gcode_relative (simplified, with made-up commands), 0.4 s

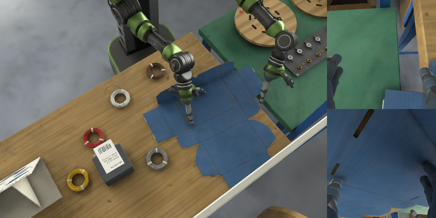R 695 -71 18, 28 33 -90, -71 70 3, 126, tips 0 -76 145, 12 77 145, -12 74 147. L 798 267 32, 48 11 -87, 4 -99 -10, 126, tips 0 75 145, 12 -74 147, -12 -74 147. Base. Camera 1121 -449 1217, -36 19 -91, 45 89 0

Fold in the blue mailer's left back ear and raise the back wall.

T1 G91 G1 X0.0 Y0.0 Z0.0 A0.0 B0.0 C0.0 S118.8
T1 M100 (index) 0.0 -2.1 0.7
T2 G91 G1 X-4.9 Y-2.6 Z-12.4 A-0.3 B0.3 C0.5 S126.1
